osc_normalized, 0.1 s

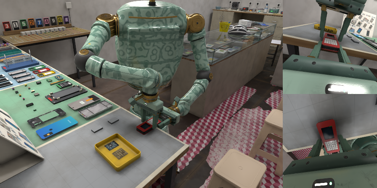R 482 -91 25, 0 0 -100, -82 -58 0, 56. L 459 -59 0, 58 -81 3, -81 -58 1, 50. Base. Camera 1198 -256 559, -87 16 -47, 17 99 1

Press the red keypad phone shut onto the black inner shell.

[-0.002, -0.002, 0.004, 0.000, 0.000, 0.000, -0.01, 0.000, 0.000, 0.000, 0.000, 0.000, 0.000, 0.27, 0.000, 0.000, 0.000]
